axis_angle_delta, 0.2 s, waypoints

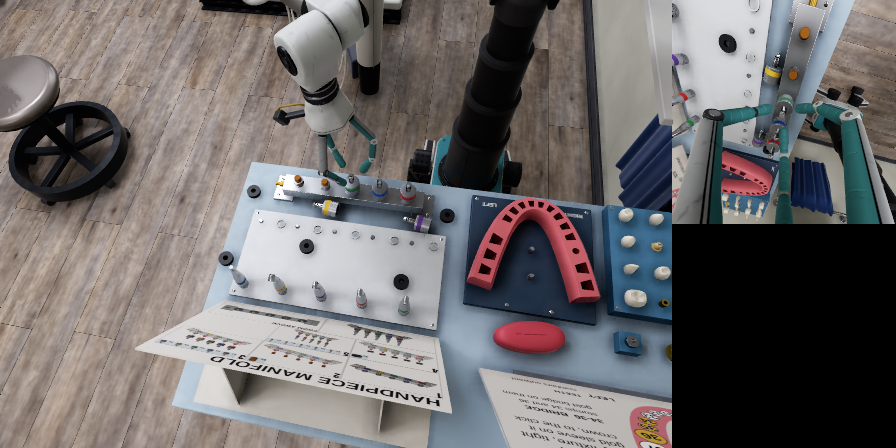R 418 -291 96, 7 18 -98, -97 25 -2, 39, tips 0 -26 199, 23 13 199, -22 13 199. Base. Camera 905 -147 868, -42 -17 -89, -22 97 -8

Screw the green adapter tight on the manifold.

position: 0.3 0.3 -0.4; rotation: -0.25 -0.06 0.97 30.5; thumb: 0.0 0.1 0.0; index: 0.1 -0.1 0.0; middle: 0.0 -0.1 0.0
base: 0.0 0.0 0.0
